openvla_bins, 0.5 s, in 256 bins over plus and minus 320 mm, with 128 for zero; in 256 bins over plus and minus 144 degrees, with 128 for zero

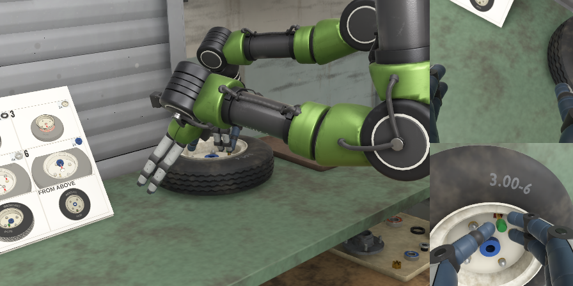R 33 4 1403, -2 99 15, -46 12 -88, 14, tips 0 -16 146, 12 15 147, -12 15 146. L -82 38 1113, -35 67 66, 51 -45 73, 126, tips 0 76 145, 12 -74 147, -12 -74 146. Base. Camera 505, -4 -96 -29

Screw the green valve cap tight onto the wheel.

127 128 128 126 78 113 30 128 128 128 128 128 128 128 128 128 128 128 128 128 128 128 255 128 128 128 128 128 128 128 128 128 128 128 128
